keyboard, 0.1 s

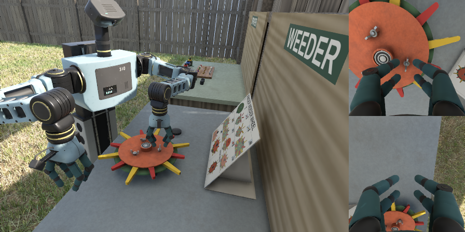R -263 421 418, 1 100 -2, -97 1 26, 30, tips 19 -23 131, 19 23 131, -19 23 131, -19 -23 131. L -46 493 716, 0 100 1, 100 0 2, 25, tips 19 19 132, 19 -22 131, -19 -21 131, -19 23 132. Base. Camera 619, 1 46 89, 100 -3 0

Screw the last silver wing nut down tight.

R> x1 L> x7 index 0 4 0 middle 0 2 0 ring 0 -4 0
